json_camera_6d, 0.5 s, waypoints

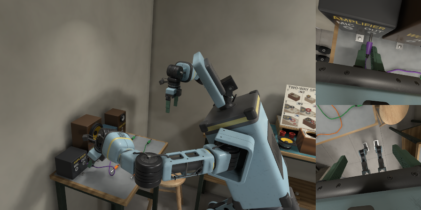R 80 13 1300, -6 93 36, 42 -30 86, 110. L -328 290 1116, -50 72 48, 38 -31 87, 13. Camera 742, 6 -93 -36
{"right": {"position": [0.080, 0.013, 1.300], "rotation": [-0.904, -0.202, 0.376, 0.422, -0.299, 0.856], "gripper": 0.110}, "left": {"position": [-0.328, 0.290, 1.116], "rotation": [-0.781, -0.614, 0.117, 0.377, -0.313, 0.872], "gripper": 0.013}}

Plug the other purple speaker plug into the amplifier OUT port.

{"right": {"position": [0.080, 0.013, 1.300], "rotation": [-0.904, -0.203, 0.375, 0.422, -0.299, 0.856], "gripper": 0.110}, "left": {"position": [-0.343, 0.287, 1.122], "rotation": [-0.780, -0.615, 0.115, 0.376, -0.313, 0.872], "gripper": 0.000}}
